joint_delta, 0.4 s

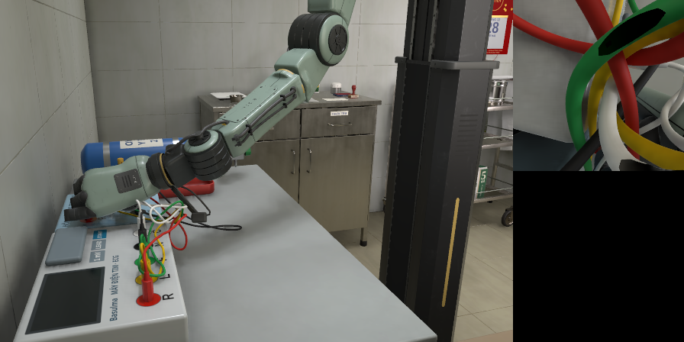R joints -34 17 46 -93 -39 42, 666 181 72, 59 -65 -48, 77 64 8, 0, tips 17 45 128, 24 69 132, 8 54 76, -14 51 68. Torso joints 841. Base. Camera 473 999 385, -15 -95 -29, -99 15 0

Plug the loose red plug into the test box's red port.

R502491529532502458500t507514493i503484490m500501499r500501499 B500500500
